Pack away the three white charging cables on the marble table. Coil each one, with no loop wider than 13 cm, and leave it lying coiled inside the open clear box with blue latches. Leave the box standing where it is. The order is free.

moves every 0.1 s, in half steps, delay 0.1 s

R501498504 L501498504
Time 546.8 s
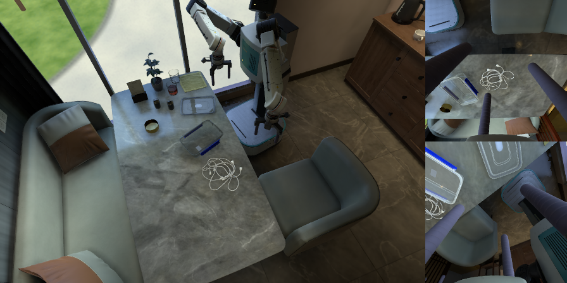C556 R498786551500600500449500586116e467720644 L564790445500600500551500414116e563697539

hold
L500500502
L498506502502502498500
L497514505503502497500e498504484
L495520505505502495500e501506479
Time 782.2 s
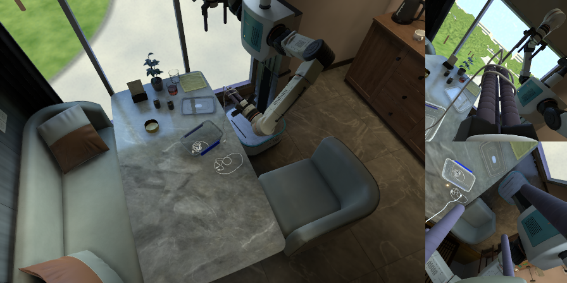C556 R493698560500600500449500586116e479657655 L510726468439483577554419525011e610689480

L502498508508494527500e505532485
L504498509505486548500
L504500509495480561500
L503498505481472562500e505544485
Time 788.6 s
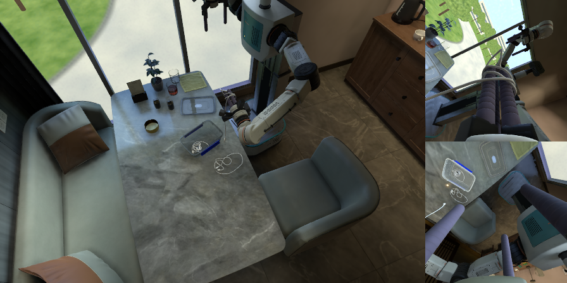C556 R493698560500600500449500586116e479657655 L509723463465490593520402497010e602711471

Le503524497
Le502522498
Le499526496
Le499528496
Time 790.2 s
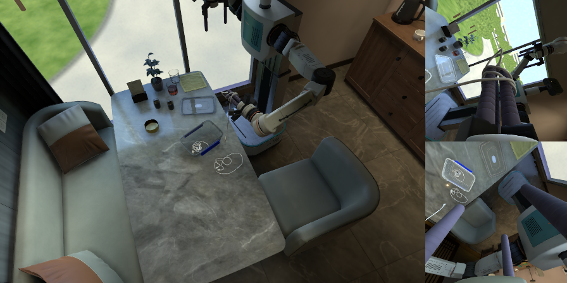C556 R493698560500600500449500586116e479657655 L510724460438506579508401514010e622722473

L502500491481464480500
L502502489483464477500
L504500489482466475500
L504500491482466473500
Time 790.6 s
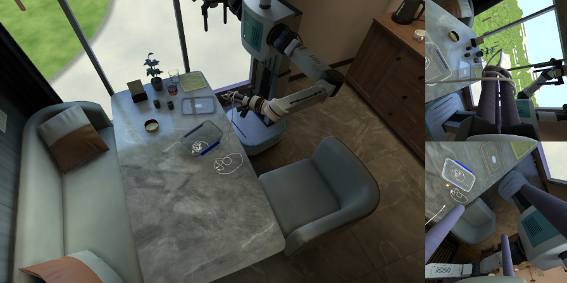C556 R492698560500600500449500586116e479657655 L510724457422526557487404526010e636729478

L504502491483464469500
L504502491483464469500
L504500491485462469500
L506500488489458468500
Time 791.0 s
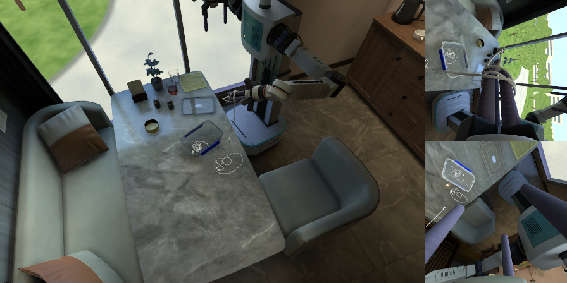C556 R493698560500600500449500586116e479657655 L510725454419549531459414530010e640733480

L505500487491452469500
L505500485491450471500
L507500484494448475500
L505498485499446478500
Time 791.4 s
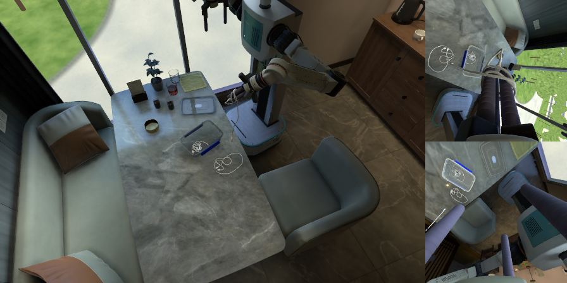C556 R493698560500600500449500586116e479657655 L511725451427568499433428515010e639731480

L505500487502444481500
L505500487500444484500
L505500485501442487500
L505502487504442491500
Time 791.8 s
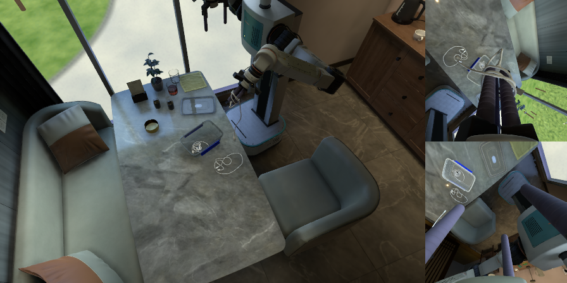C556 R493698560500600500449500586116e479657655 L512726447443577471424438484010e635724477

L507502486504442491500
L506504490505440493500
L503508497503440495500
L504510501503440495500e455430502
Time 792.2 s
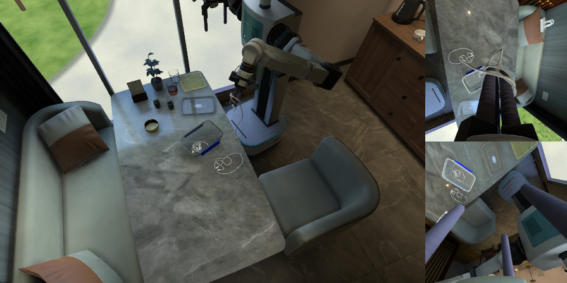C556 R493698560500600500449500586116e479657655 L513727443465581453436443449010e627715475

L505512505503440495500e452422507
L507514511502440498500
L505522515502440498500
L504524518502440498500
